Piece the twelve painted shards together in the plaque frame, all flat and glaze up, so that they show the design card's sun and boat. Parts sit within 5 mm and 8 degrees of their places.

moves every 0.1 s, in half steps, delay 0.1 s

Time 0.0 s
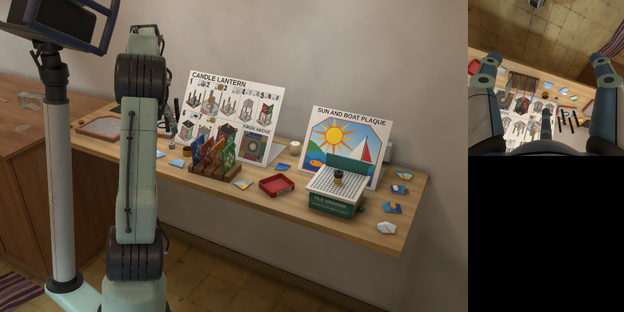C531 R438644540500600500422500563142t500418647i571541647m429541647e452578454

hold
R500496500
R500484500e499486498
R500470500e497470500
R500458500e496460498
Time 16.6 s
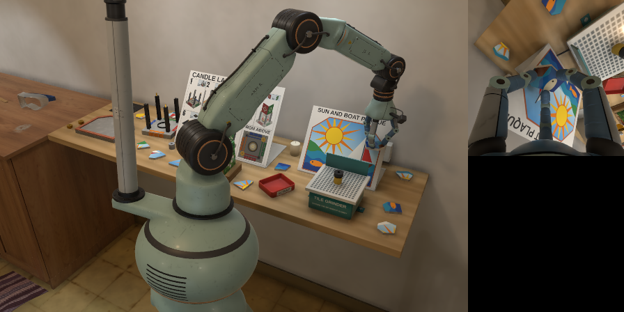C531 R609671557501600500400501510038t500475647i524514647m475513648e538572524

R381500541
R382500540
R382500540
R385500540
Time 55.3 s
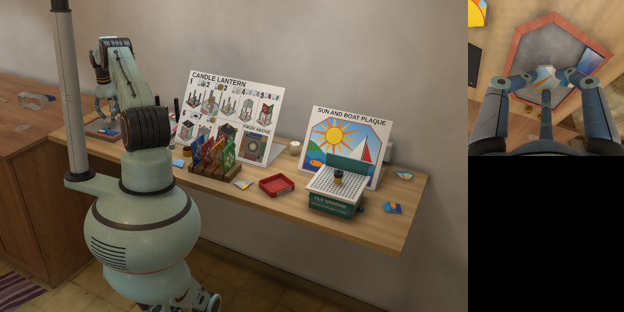C531 R362698670500600500451500413035t500475647i524512647m477514648e399607596

Rt500506498i490496496m509494496
R500502500
R498514501
R498526501
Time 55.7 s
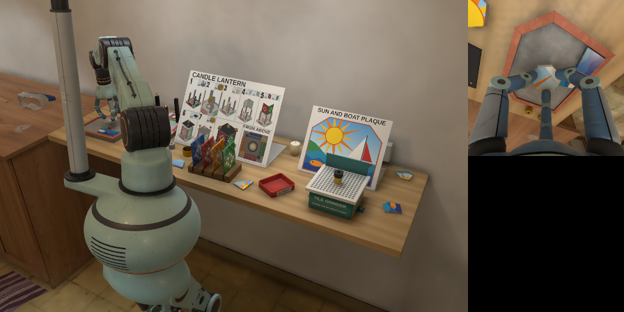C531 R362699670500600500451500413035t500475647i524512647m477513648e399607596

R498520501
R501506502
hold
hold
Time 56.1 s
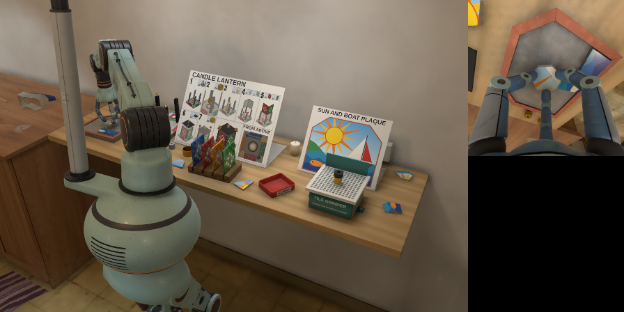C531 R362702670500600500451500413035t500475647i524512647m477513648e399609597

hold
R499502498500502500500
R500504497500504500500
R502504499500504500500
R503506500
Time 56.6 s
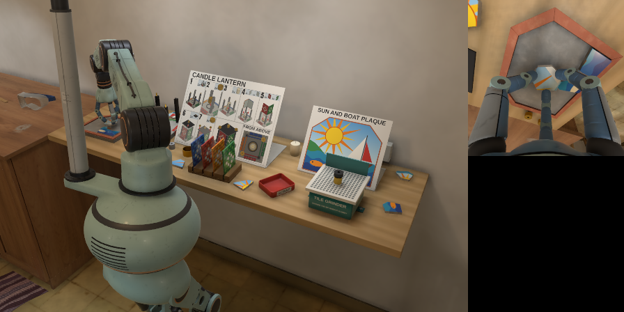C531 R362703670500600500450500413035t500475647i524512647m477513648e399609597

R502506499
R500504497
R499506498
R500510500
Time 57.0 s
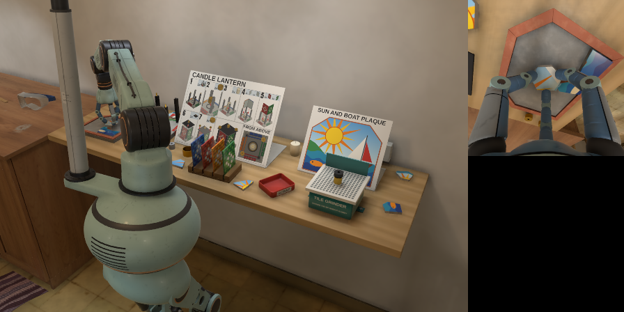C531 R362704670500600500449500414035t500475647i524512647m477513648e399609597

R500508497
R502504496
R500502497
hold
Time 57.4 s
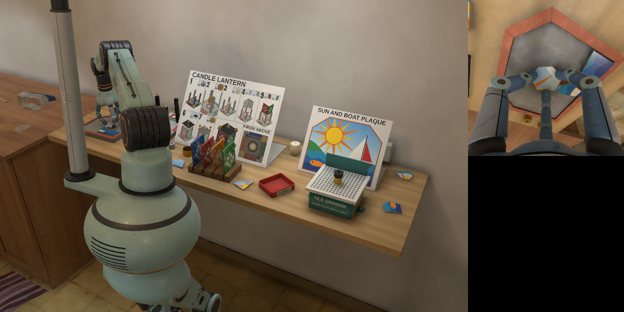C531 R362705669500600500449500414035t500475647i524512647m477513648e399609597

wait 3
Rt500505498i492497497m508495496
Rt500499499i497500498m502498498
Rt500493500i503504499m496502499
R500498500t500491500i506505500m494504500
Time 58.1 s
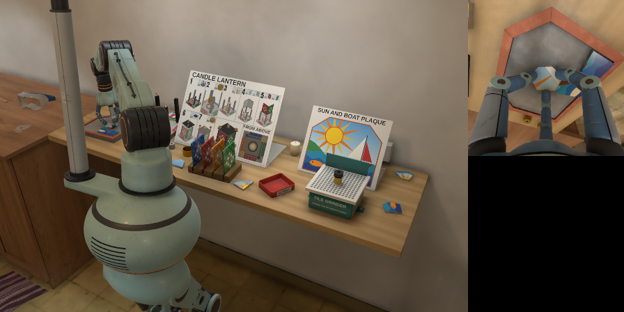C531 R362706669500600500449500414036t500475647i524512647m477513647e399609597

Rm493504500
Rm496502500
hold
hold
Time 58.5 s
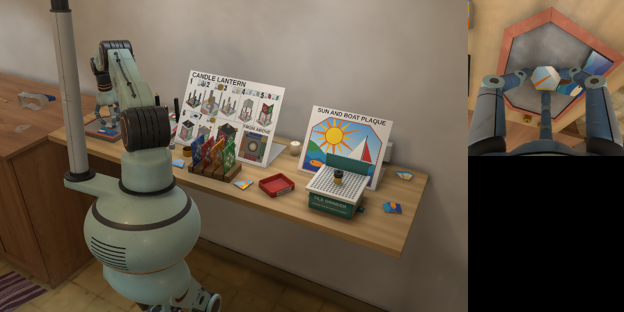C531 R362705669500600500449500414051t500466647i529517647m471517647e399609597

hold
R500498500
R500488500
R502470499
R505446491
R511424478
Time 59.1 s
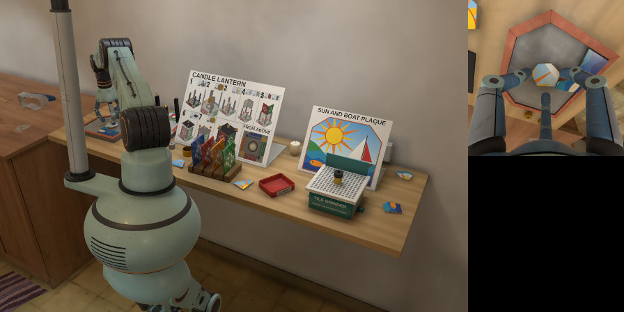C531 R362701669500600500449500414051t500466647i529517647m471517647e399607596

R520418455
R536434427
R546460408
R551486401
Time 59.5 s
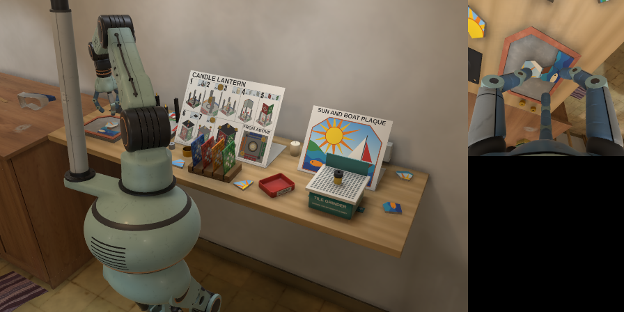C531 R368685657500600501449501414051t500466647i529517647m471517647e404587589

R546508411
R537522428
R525530448
R512530474
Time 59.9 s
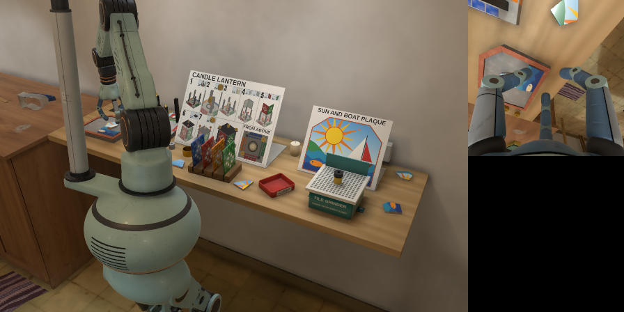C531 R376687639500600501449501414051t500466647i529517647m471517647e411572579

R505522491
hold
R500502500
hold
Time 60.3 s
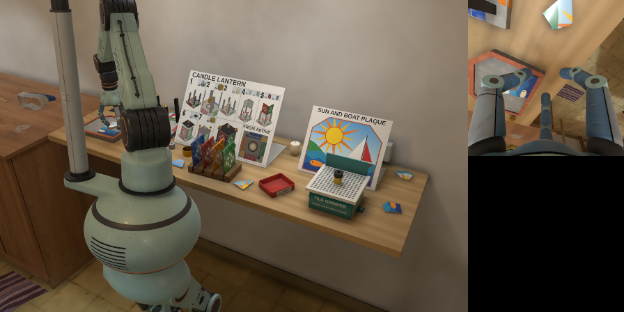C531 R377691636500600500449500414051t500466647i529517647m471517647e411571579

hold
B500499500
B500496500
B499492500
B498488500
B498484500
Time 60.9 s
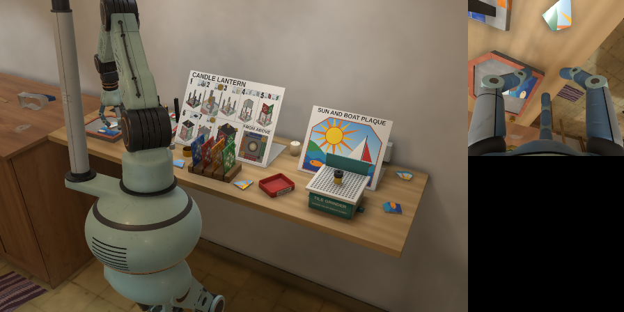C531 R379691636500600500449500414051t500466647i529517647m471517647e413572578

R502500499 B498480500
B497476500
B497473500
B497471500
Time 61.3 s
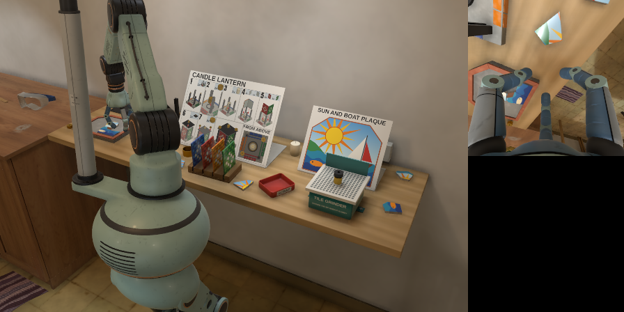C531 R386691631500600500449500414051t500466647i529517647m471517647e420572574

B496468500
B496466500
B496464500
B496463500
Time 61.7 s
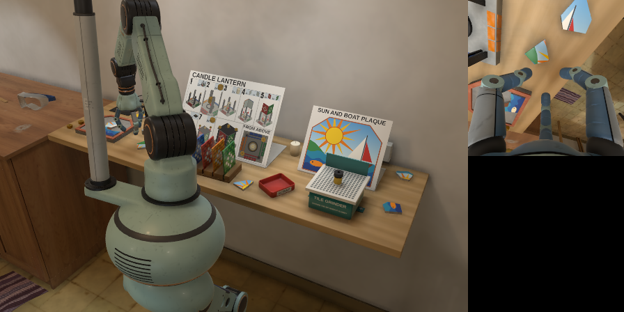C531 R398691624500600500449500414051t500466647i529517647m471517647e432572566

B495462500
B495462500
B496462500
B496463500
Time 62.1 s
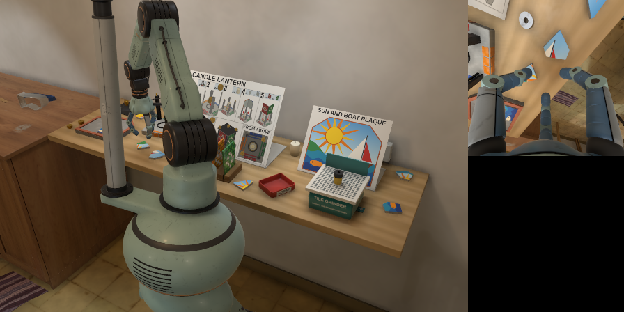C531 R412691615500600500449500414051t500466647i529517647m471517647e446572558

B496464500
B496465500
B496467501
B496469501
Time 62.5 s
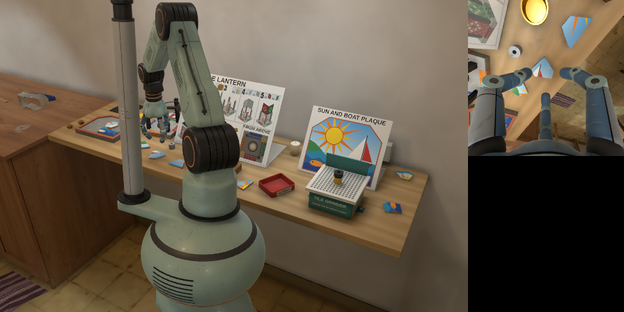C531 R426691607500600500449500414051t500466647i529517647m471517647e460572550

B497473500
B497476500
B497478500
B498482500
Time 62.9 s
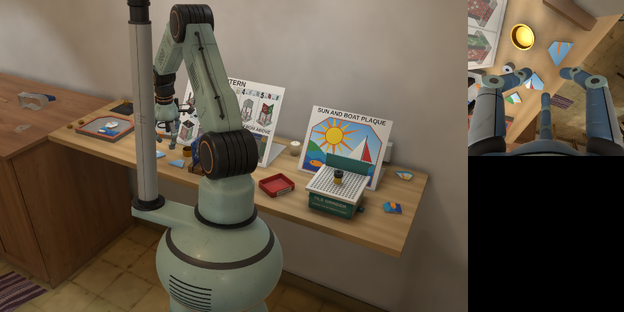C531 R436691601500600500449500414051t500466647i529517647m471517647e470572543

B499486500
B499490500
B499494500
hold
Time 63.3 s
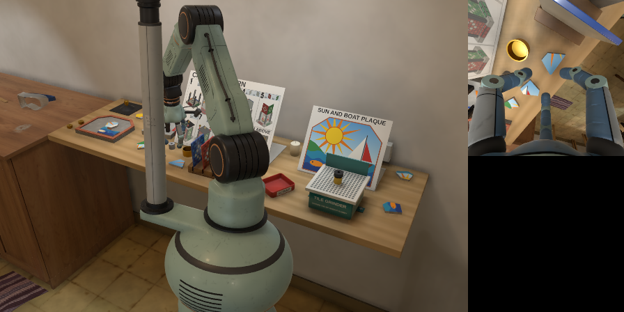C531 R442691597500600500449500414051t500466647i529517647m471517647e476572540

hold
hold
hold
hold
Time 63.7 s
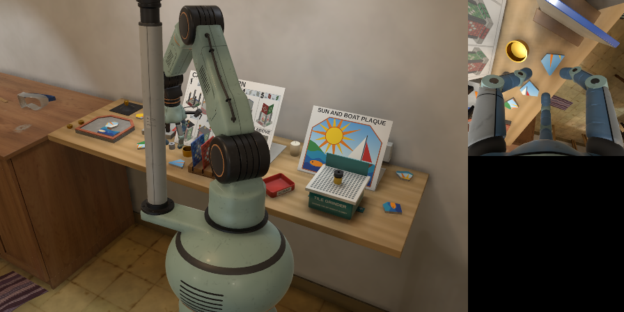C531 R442691597500600500449500414051t500466647i529517647m471517647e476572539

R500480500t500494500i506503500m494504500
R502456499
R506428498t500495500
R513408497500502500500m498501500
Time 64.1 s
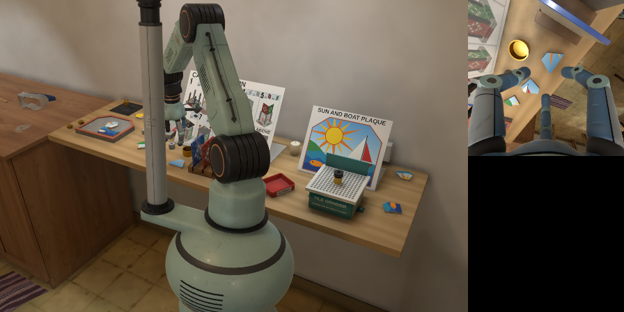C531 R443687597500600500449500414060t500462647i533519647m467519647e477569538

R529394497500504500500
R547390495498506501500
R570400491498510501500
R591420488499514498500
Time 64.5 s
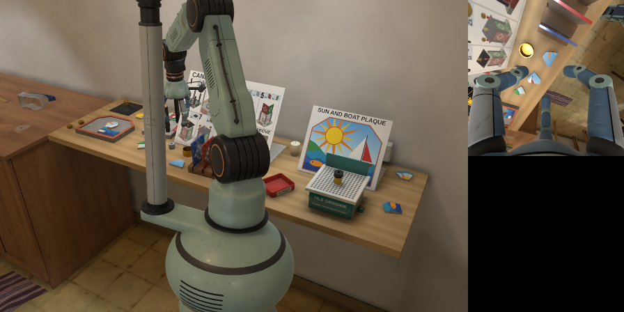C531 R449665596500600501447500415064t500460647i535520647m465520647e485560528

R606442488499514498500
R615464486499514498500
R619482485499516498500
R625492485499516498500
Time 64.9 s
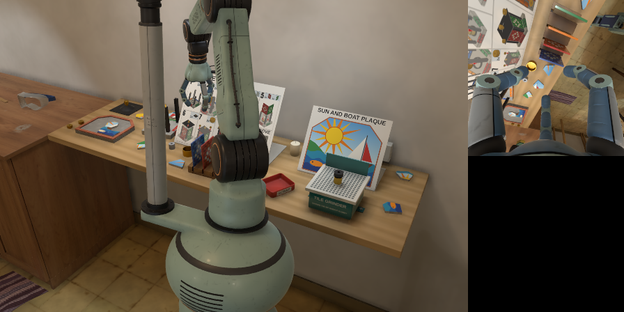C531 R470651593499600501438500421064t500460647i535520647m465520647e496552517

R624500486499516498500
R624502486499516498500
R622502485499516498500
R622502485500516497500
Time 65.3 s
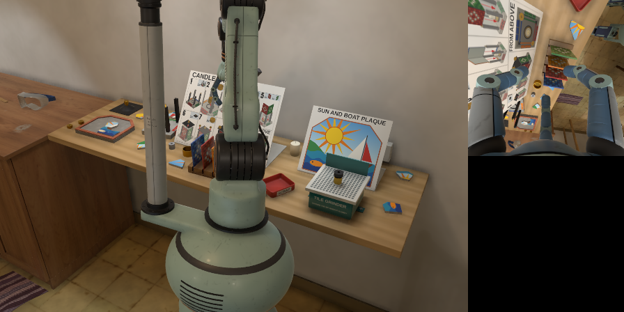C531 R498650590499600500429499429064t500460647i535520647m465520647e504549511

R625502485500516497500
R626502487499514498500
R624502486499514498500
R626502487500516497500
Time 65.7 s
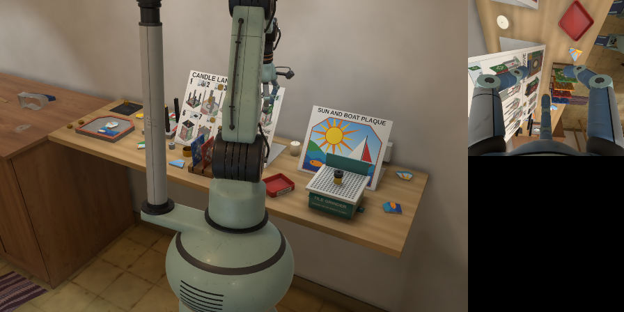C531 R524650586499600500422499438064t500460647i535520647m465520647e510548509

R626500487500516497500
R626500487500516497500
R624502486500516497500
R626502487499516498500
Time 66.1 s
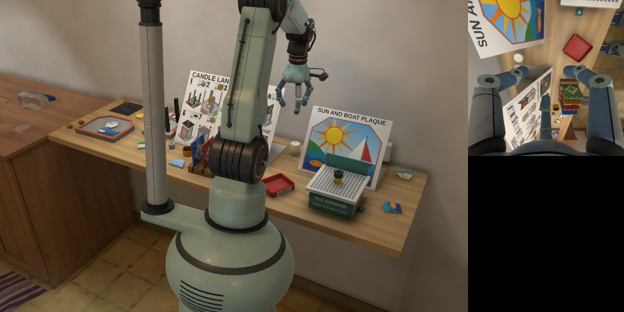C531 R551650582499600500415499448064t500460647i535520647m465520647e517550510

R625502485499516498500
R625502485500516497500
R626502487500516497500
R624502486499514498500
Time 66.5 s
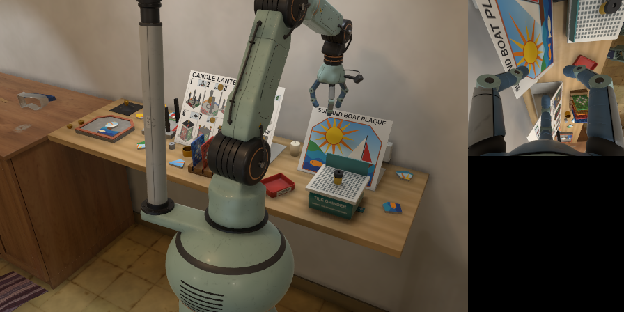C531 R579650578499600500409499459064t500460647i535520647m465520647e528555515

R626502487499514498500
R624504486500514497500
R624510486500512497500
R621518486502510499500
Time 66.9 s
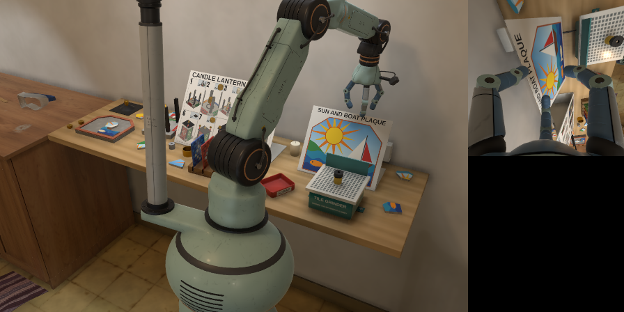C531 R606650575499600500405499469064t500460647i535520647m465520647e543564519

R616540487502506499500
R606562488503504497500
R589584489
R572598493
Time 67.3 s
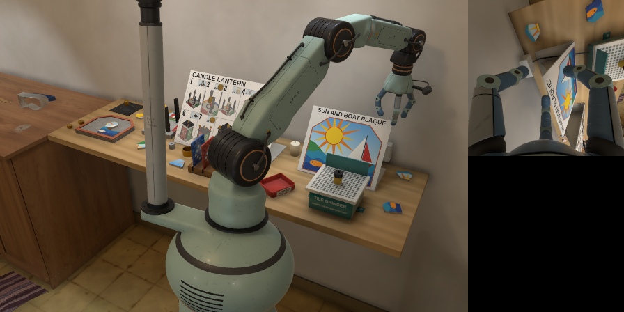C531 R631658571499600501403499474064t500460647i535520647m465520647e560580522

R554610497
R542618497
R528620500
R517612502
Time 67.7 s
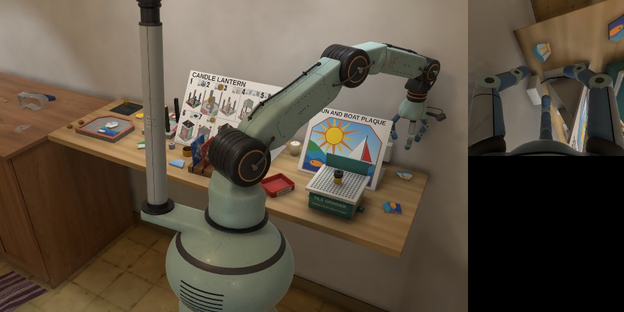C531 R643681569499600501403499474064t500460647i535520647m465520647e572598524

R508596501
R504580502
R501558502
R500538500
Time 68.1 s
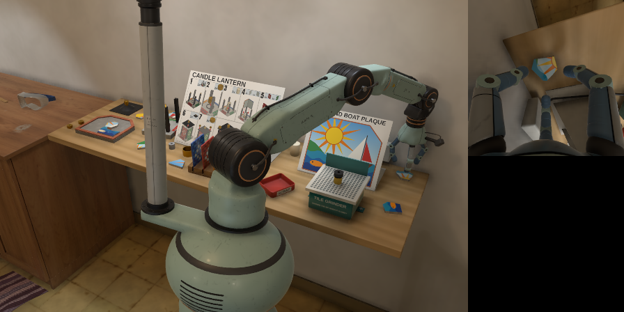C531 R646702569500600501403500474064t500460647i535520647m465520647e576610526

R500518500
hold
hold
hold
hold
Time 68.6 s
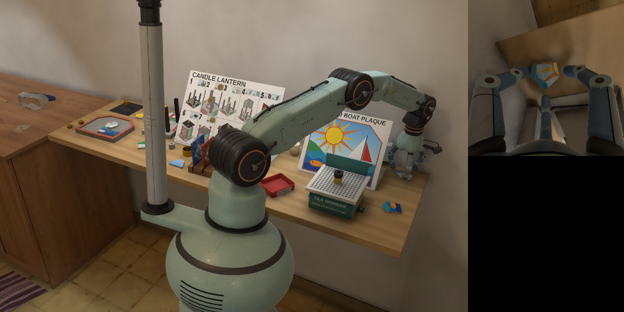C531 R646707569500600502403500474064t500460647i535520647m465520647e576613526

R500512503t500512500i489494500m511494500
R500522503
R501516502t500512500i489494500m511494500
Rt500502499i497499499m502499499
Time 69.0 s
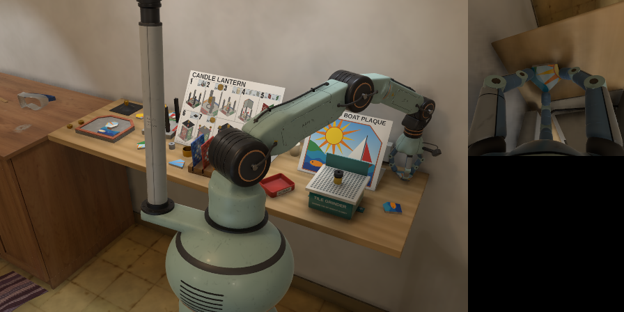C531 R646710570500600502403500474046t500469647i528516647m473516647e577614527

Rt500504498i494496497m505497497
Rt500504498i493495497m506496497
Rt500506499i492495497m507496498
R500500500t500505499
R501498502t500506499i492495498m508496498
R501494502t500507498i491494497m509495497
R500478500
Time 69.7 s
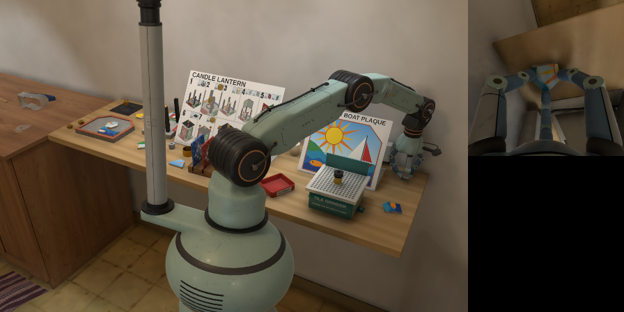C531 R646710570500600502403500474042t500472646i525515646m475515646e577614527

R500458500
R499430498
R497410500
R497392500
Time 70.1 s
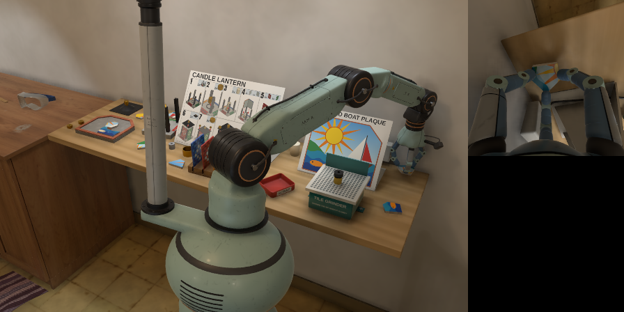C531 R646701570500600502403501474041t500471646i525515646m475515646e575609526

R494384499
R492382499
R490380498
R486382499
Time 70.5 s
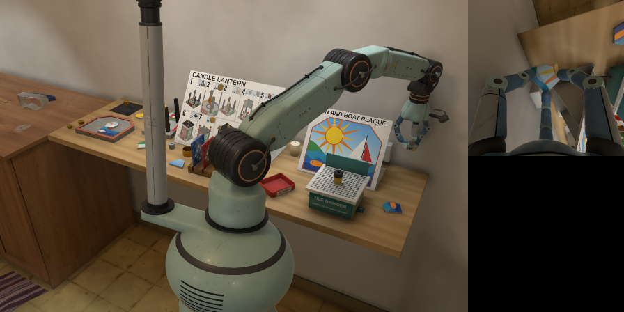C531 R645676570500600502403501474041t500471646i525515646m475515646e572597524

R474388500
R446418503
R413450504
R390476505498500501500
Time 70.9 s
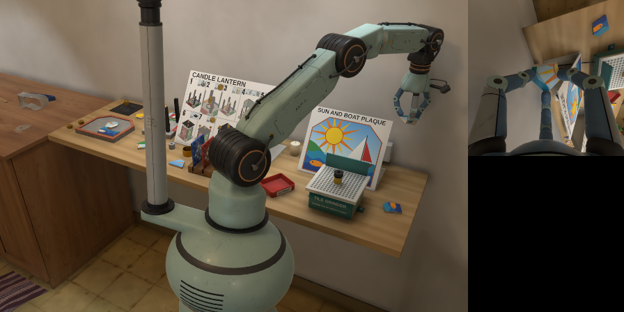C531 R639653570500600502403501474041t500471646i525515646m475515646e565585522

R382492504496500501500
R380500503
R379500504
R379500504
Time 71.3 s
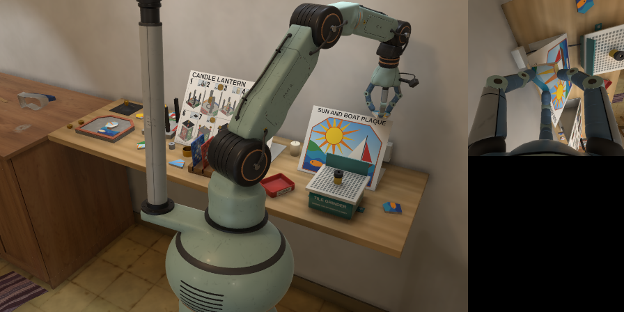C531 R614650572501600500403501474041t500471646i525515646m475514646e547566519

R382500504
R386500506
R396504505
R417518503
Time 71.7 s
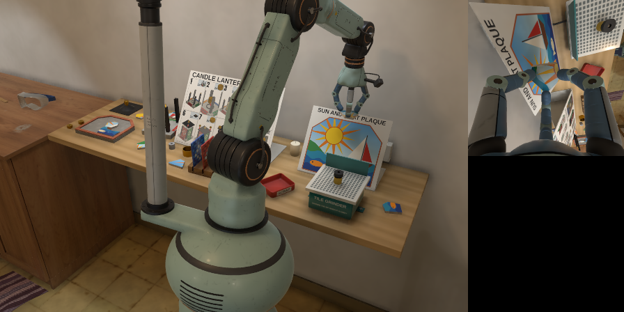C531 R588650573501600500403501474041t500471646i525515646m475514646e531556514

R444532502
R473536502
R491530502
R498518501
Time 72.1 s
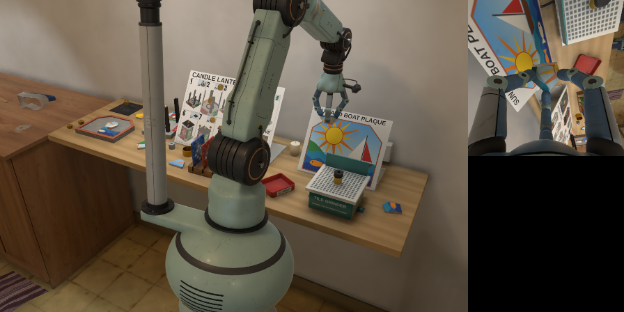C531 R575656574501600500403500474041t500471646i525515646m475514646e526553512

hold
hold
hold
hold
B500502500
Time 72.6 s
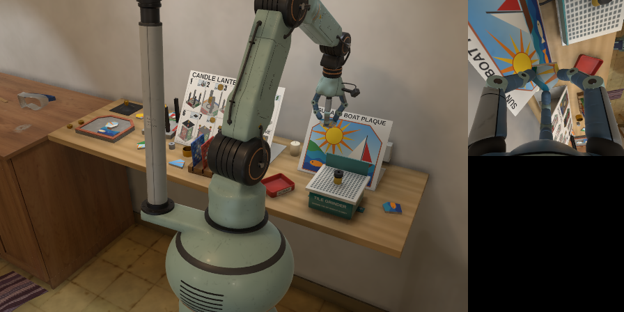C531 R575658574500600500403500474041t500471646i525515646m475514646e527554513

B500504500
B501506500
B501508500
R498500501 B501510499
